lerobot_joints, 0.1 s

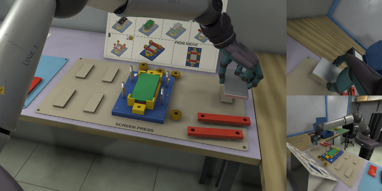R joints -19 59 -42 58 3 50 60, 741 -93 69, 1 -1 -100, 50 -87 2, 57, tips 15 10 124, 23 82 125, 6 82 125, -10 43 56, -22 42 51. Torso joints 614. Camera 105 -317 503, 58 53 -62, 68 -73 2
{"j1.pos": -18.9, "j2.pos": 58.7, "j3.pos": -41.6, "j4.pos": 57.7, "j5.pos": 2.8, "j6.pos": 50.1, "j7.pos": 59.8, "grip.pos": 59, "thumb_x.pos": 14.8, "thumb_y.pos": 9.9, "thumb_z.pos": 124.4, "index_x.pos": 23.5, "index_y.pos": 81.5, "index_z.pos": 125.5, "middle_x.pos": 6.1, "middle_y.pos": 81.6, "middle_z.pos": 125.3, "ring_x.pos": -10.0, "ring_y.pos": 42.6, "ring_z.pos": 56.0, "little_x.pos": -21.9, "little_y.pos": 42.1, "little_z.pos": 51.1, "t1.pos": 613.8}

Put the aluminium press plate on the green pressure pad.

{"j1.pos": -25.3, "j2.pos": 52.6, "j3.pos": -43.8, "j4.pos": 64.2, "j5.pos": 0.8, "j6.pos": 51.7, "j7.pos": 61.3, "grip.pos": 43, "thumb_x.pos": 16.1, "thumb_y.pos": 34.0, "thumb_z.pos": 121.1, "index_x.pos": 22.7, "index_y.pos": 69.4, "index_z.pos": 124.2, "middle_x.pos": 6.5, "middle_y.pos": 69.5, "middle_z.pos": 123.2, "ring_x.pos": -10.1, "ring_y.pos": 42.7, "ring_z.pos": 55.7, "little_x.pos": -21.6, "little_y.pos": 42.1, "little_z.pos": 51.2, "t1.pos": 613.8}
